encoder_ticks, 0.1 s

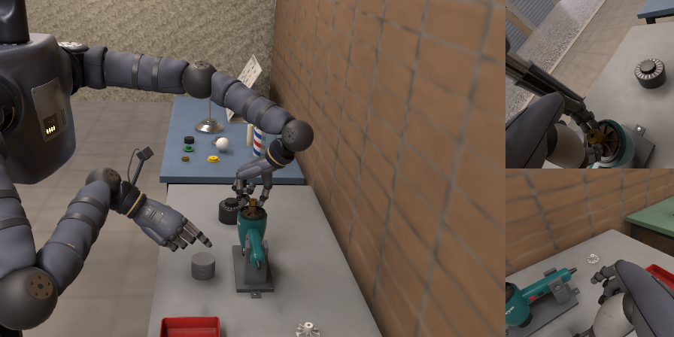R joints 37 35 -79 134 -11 -93 136, 434 -45 161, 45 55 -71, 77 -63 0, 59, tips 15 -4 124, 15 97 126, 6 44 74, -10 40 66, -22 39 60. L joints 88 7 -108 45 113 -111 -160, 557 127 171, 0 0 -100, 95 -31 0, 22, tips 15 -28 124, 24 -65 125, 7 -65 125, -10 -40 66, -22 -39 59. Torso joints 738. Camera 612 -1001 735, -5 92 -39, 100 8 5
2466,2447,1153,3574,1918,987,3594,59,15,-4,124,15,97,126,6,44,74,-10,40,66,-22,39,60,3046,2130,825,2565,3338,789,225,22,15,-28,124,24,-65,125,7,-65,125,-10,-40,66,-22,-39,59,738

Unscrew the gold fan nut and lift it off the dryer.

2466,2447,1153,3574,1918,987,3594,58,15,-3,124,15,96,125,6,44,74,-10,41,66,-22,39,60,3045,2131,826,2562,3340,789,232,15,15,-32,124,23,-61,125,7,-61,125,-10,-40,66,-21,-39,60,738
